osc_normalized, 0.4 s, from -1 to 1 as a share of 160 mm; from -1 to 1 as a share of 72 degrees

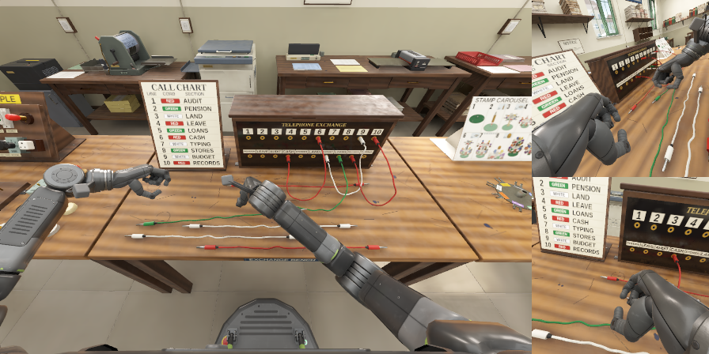R 453 94 104, 8 50 -86, 99 -15 0, 7, tips 18 31 106, 18 63 108, 7 44 74, -10 40 66, -21 39 59. L 452 337 149, 1 -53 -85, -76 55 -35, 7, tips 18 -31 106, 18 -63 108, 6 -43 74, -10 -40 66, -22 -39 59. Base. Head 0 46. Camera 83 3 610, 68 0 -73, 0 -100 0

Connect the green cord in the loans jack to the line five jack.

[0.194, -0.222, -0.258, 0.000, 0.000, 0.000, 0.85, 0.000, 0.000, 0.000, 0.000, 0.000, 0.000, 0.000, 0.000, 0.000, 0.000, 0.000, 0.000, 0.000, 0.000, 0.000, 0.000, 0.000, 0.000, 0.000, 0.000, 0.000, 0.85, 0.000, 0.000, 0.000, 0.000, 0.000, 0.000, 0.000, 0.000, 0.000, 0.000, 0.000, 0.000, 0.000, 0.000, 0.000, 0.000, 0.000, 0.000, 0.000, 0.000]
